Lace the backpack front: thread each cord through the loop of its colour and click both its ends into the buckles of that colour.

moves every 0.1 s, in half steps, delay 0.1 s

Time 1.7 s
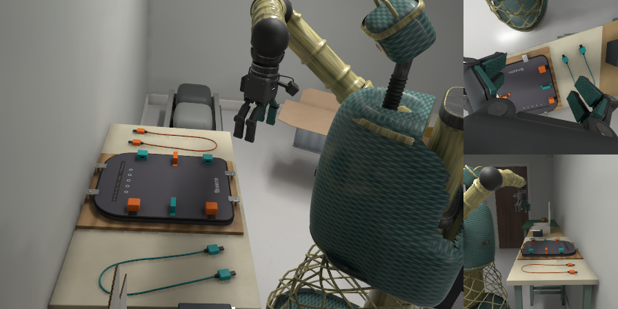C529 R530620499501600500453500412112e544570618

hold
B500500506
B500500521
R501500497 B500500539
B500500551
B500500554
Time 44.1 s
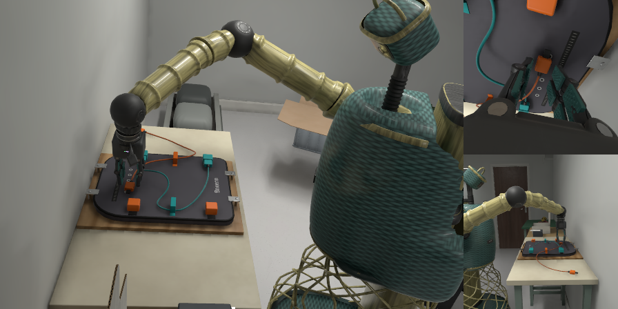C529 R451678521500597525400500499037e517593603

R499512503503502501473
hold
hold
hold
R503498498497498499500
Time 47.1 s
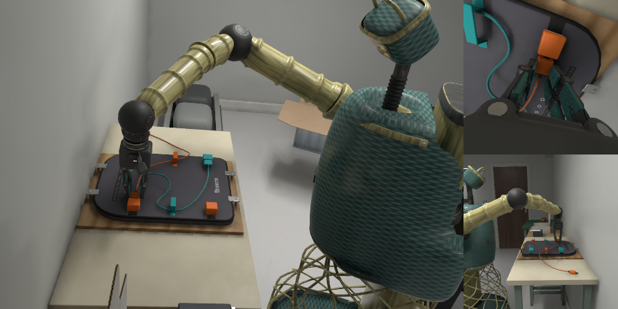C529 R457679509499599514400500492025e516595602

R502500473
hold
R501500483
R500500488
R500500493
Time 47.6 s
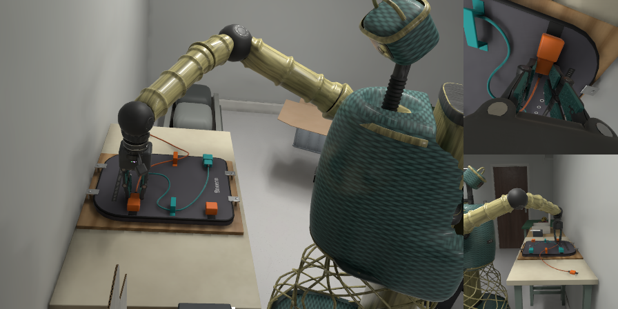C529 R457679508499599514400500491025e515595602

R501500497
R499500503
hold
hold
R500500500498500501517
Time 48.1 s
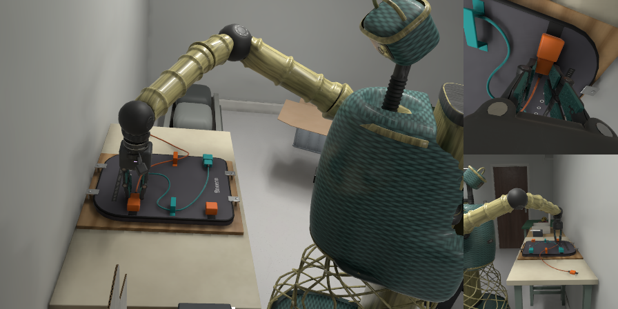C529 R457679508499599512400500492025e515595603

R500496500
R499476503
R499456510500498500507
R497452533500490500500
R494462558497482499500
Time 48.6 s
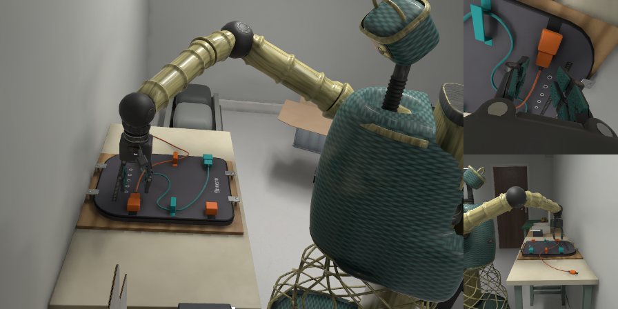C529 R456672511498599512401499488050e517592607

R492480588496472498500
R487494610496466498500
R485502618496466498500
R487504622498466497500
R488504623499466498500
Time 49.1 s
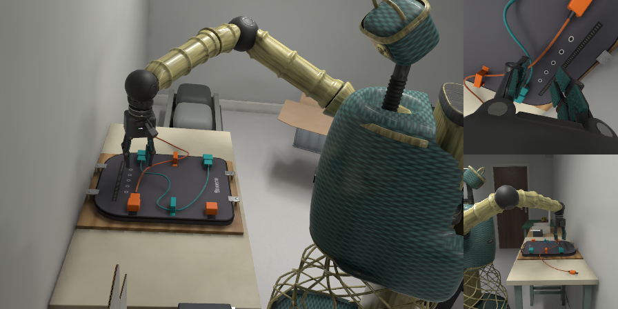C529 R453670540497600507408500460050e524595634

R486504624498468497500
R485504623498468497500
R484504621499468498500
R486504620499468498500
R487504622498468497500
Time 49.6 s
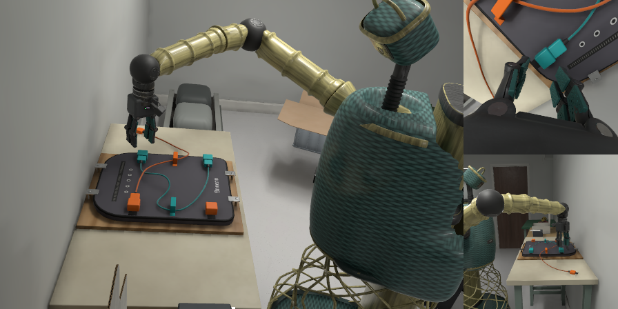C529 R449671574497600503425500433050e534601658

R487504622498468497500
R487504622499468498500
R487504622499466498500
R486510617498468497500
R488526605499472498500
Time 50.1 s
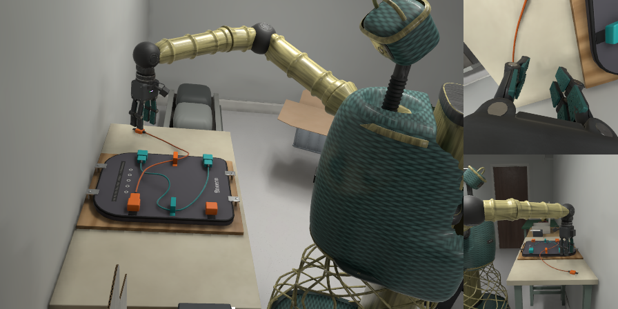C529 R445673608499600500449499414050e545609675

R489542585501478497500
R493544556502486499500
R496538531500492500500
R499520513500496500500
hold
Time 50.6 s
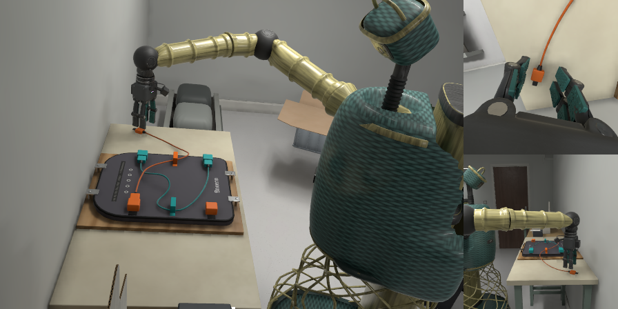C529 R443682622500600499461499408050e548615681

hold
hold
hold
R500500500
R498498501
hold
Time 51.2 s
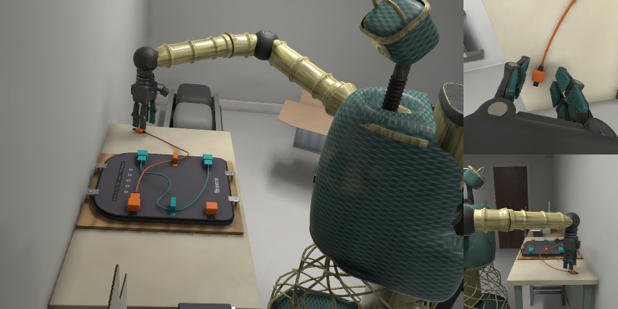C529 R443682622500600499461499408050e548615681

R500500500
R502500499
hold
R500508500499500498488
R502524499497498492500
R502534499497498488500
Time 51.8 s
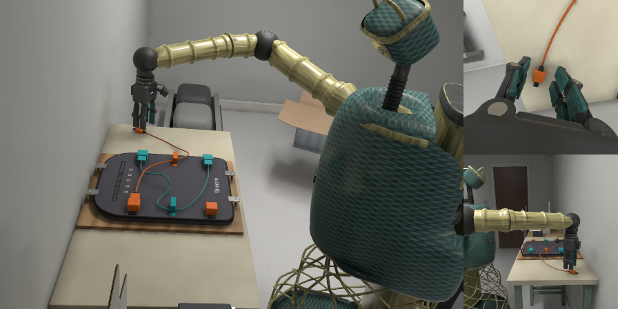C529 R443685622503600498461500408038e547616680

R500534500495500489500
R502524499496500490500
R503514498
R501506497500500500472
hold
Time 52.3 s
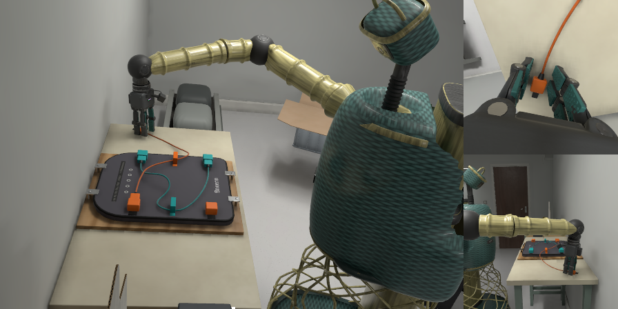C529 R444691622510599496461500408036e545620679

hold
hold
R499484498500504500500
R499460498500512500500
R505430492500526500500
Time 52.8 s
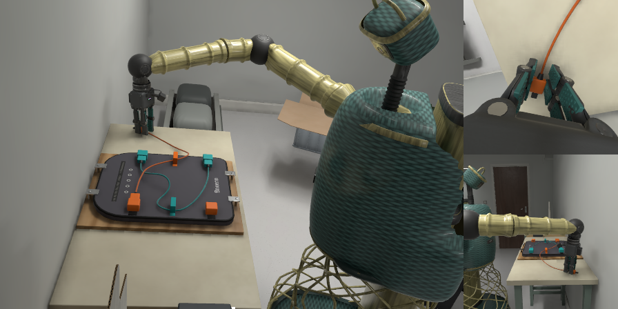C529 R444687622509599496458500409025e545618679

R512406485500542500500
R530400472500558500500e526452507
R553414457500570500500
R569428447500578500500
R575436443499582498500
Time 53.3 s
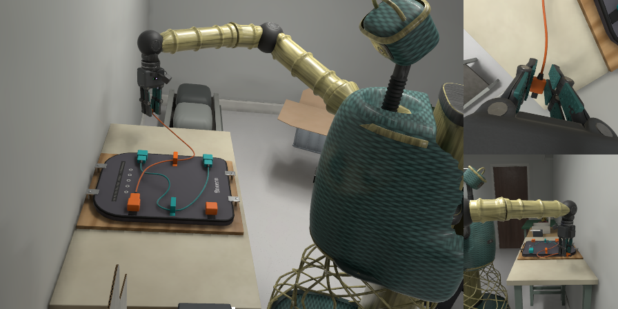C529 R454664613504600492415500447025e554604682

R578440439497584499500
R578440439497584499500
R579440441497584499500
R579442441499584498500
R578442439498584497500
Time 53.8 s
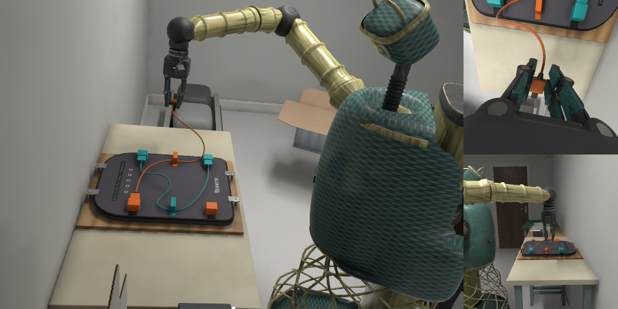C529 R475647597497600491403499523025e567587683

R573446435499584498500
R568454431499586498500
R560464427499586498500
R551474423499588498500
R541482420498588501500
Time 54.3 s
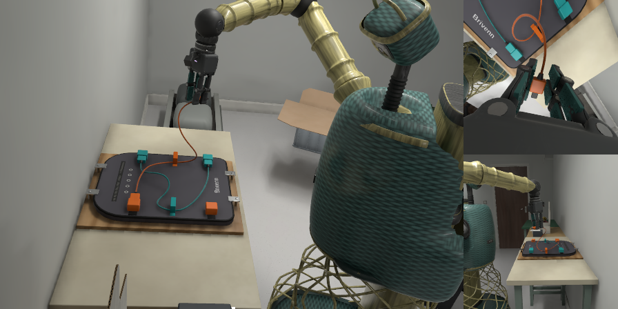C529 R493635577491600496458500591025e575565672

R537490416498588501500e505422421
R533500413500588500500
R527512412499590498500
R526524413497592499500
R526540413498592501500
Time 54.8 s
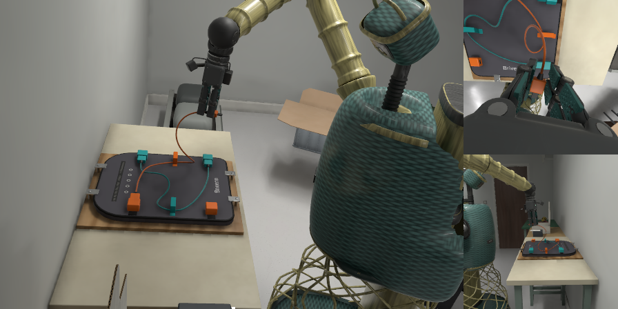C529 R501637555491600503533500595025e575544645

R523558417500590500500
R518576420500590500500
R516588424498590501500
R515594429498584501500
R513592435498574501500e467500379
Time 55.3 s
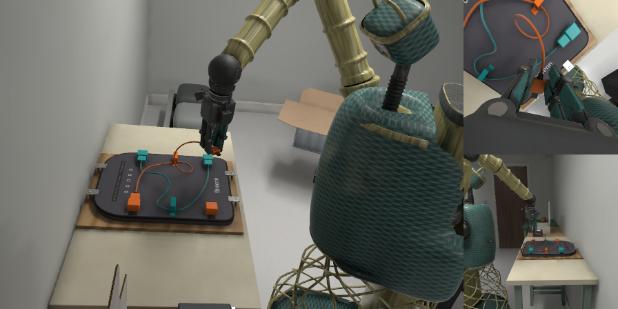C529 R506659534497599510592499539025e570533606

R510578444498552501500e456518426
R507564455498534501500e458522448
R504552462498520501500e469518451
R504544462498510501500e476516451
R504540465e478516457
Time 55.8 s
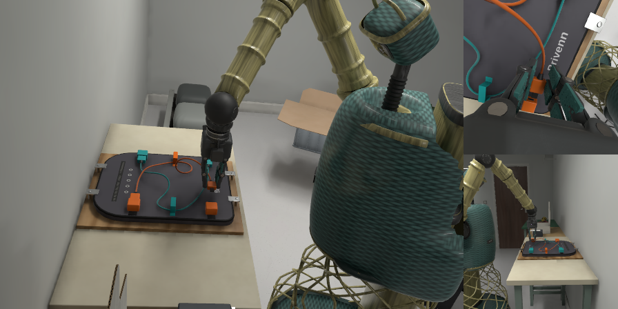C529 R508677520499599510600500509025e561538588

R502528477e485512472
R501512490e493506488
R501502497e499502498
hold
hold
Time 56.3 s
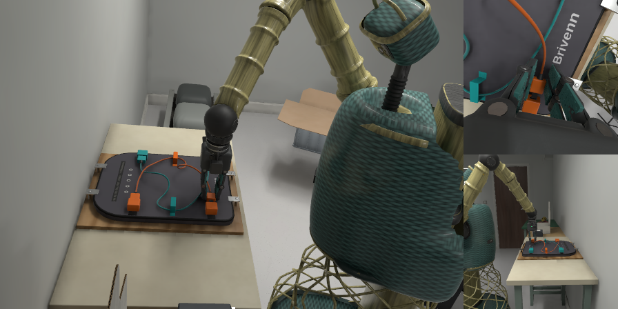C529 R509680518499600510600500509025e559539584

hold
hold
hold
R501500502
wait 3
R500500500501500497500
R498502501501502497500
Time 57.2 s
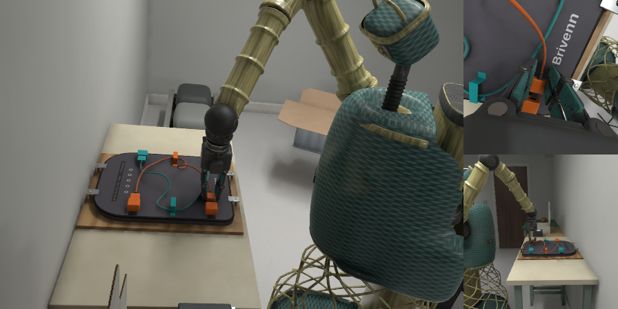C529 R509680518499600510600500509025e559539585

R499502498499502498500
R501502494
R501500490
R501500487
R501500487
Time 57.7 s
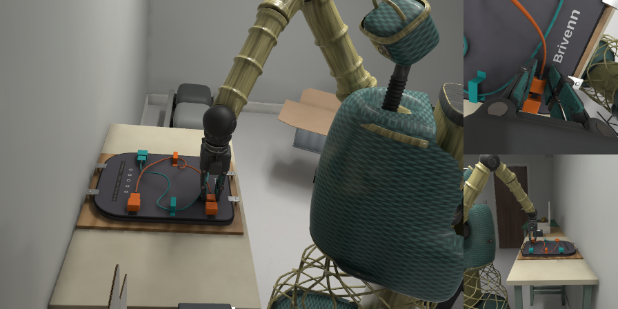C529 R509680516500600509600499508025e558540584

R503500489
R503500486
R502500485
R504500483
R503500482
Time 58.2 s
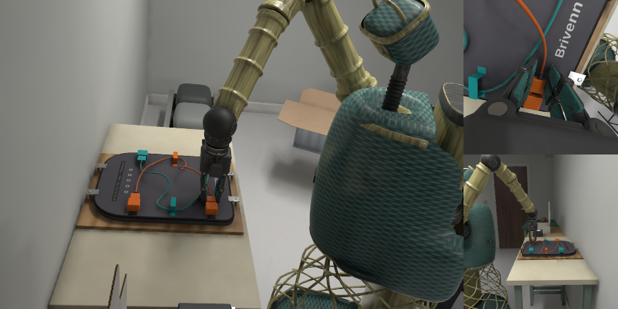C529 R509680514500599510600499507025e558540582

R503500479e488508503
R502500477e485510507
R503500482e490506504
R503500486497500499500e493504504
R501500490e494504509
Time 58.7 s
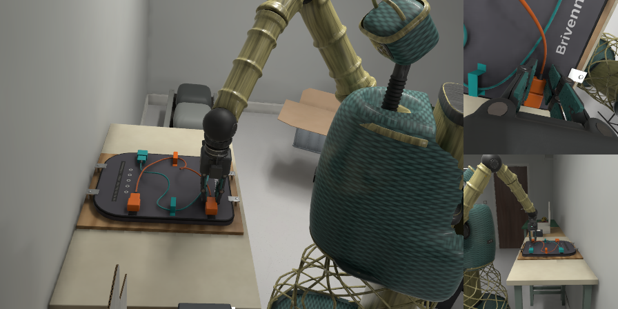C529 R509680513500599511600499508025e556541582

R501500494e494506513
R502500499e493506519
R500500504e494504520
R500500507e495502518
hold
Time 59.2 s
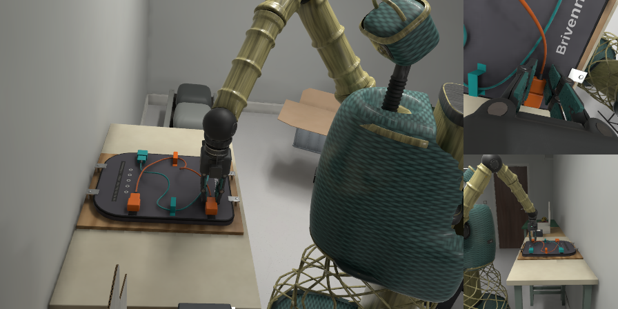C529 R509680513500600509600499508025e555542586

hold
hold
R500500504500500500517
R499496503
R499474503
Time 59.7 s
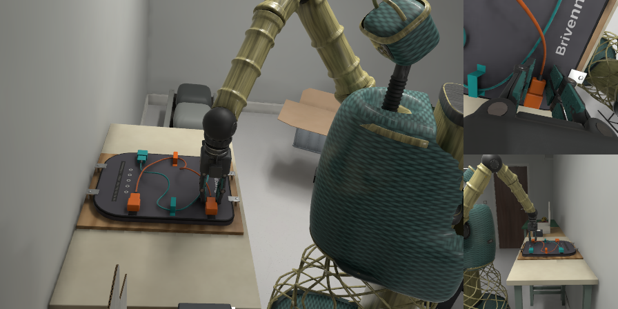C529 R509680514500600509600499507042e555542586

R502448506503500501528
R510428508
R517416508500500500500
R525404506
R530400502
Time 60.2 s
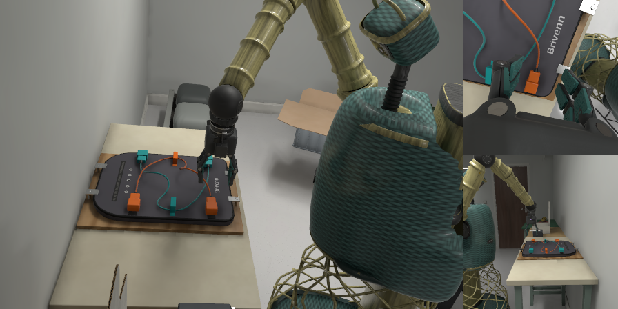C529 R512660516500600509600499507070e565535595

R526418500
R517444501e517494532
R508476502e497504525
R501494502
hold
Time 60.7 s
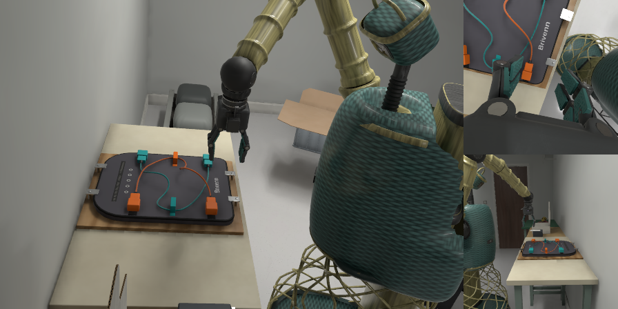C529 R516647516500600509600499507070e571532602

hold
hold
hold
hold
R500502500
hold
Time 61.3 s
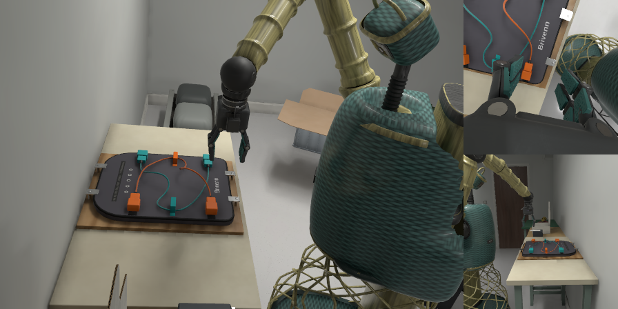C529 R516647516500600509600499507070e570532602

hold
hold
hold
hold
hold
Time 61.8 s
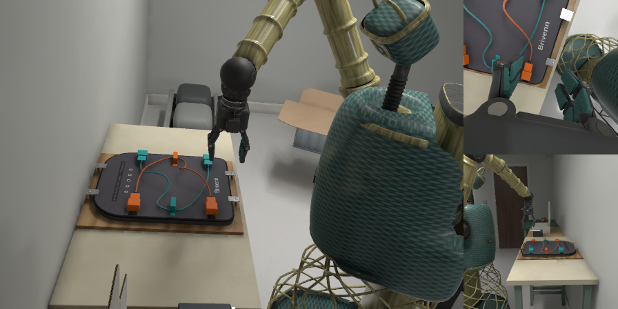C529 R516647516500600509600499507070e570532602

hold
hold
hold
hold
hold
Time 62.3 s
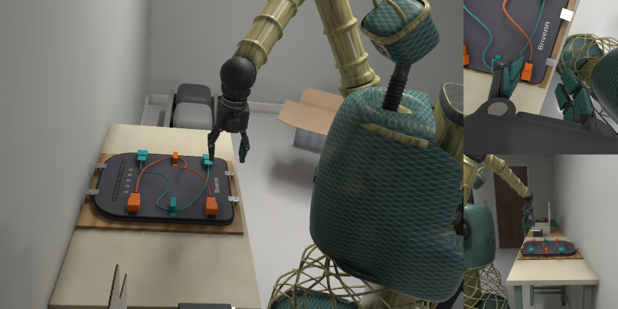C529 R516647516500600509600499507070e570532602

done
